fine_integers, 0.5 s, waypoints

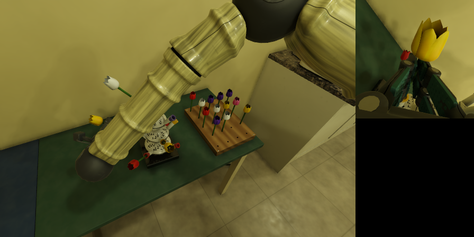R 936 -108 223, 65 -65 -40, -23 -67 71, 5. Base. Camera 506 109 706, 38 -58 -72, -82 -57 3
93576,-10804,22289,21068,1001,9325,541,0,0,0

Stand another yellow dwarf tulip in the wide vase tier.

92970,-11788,21244,21070,995,9326,0,1,2,2
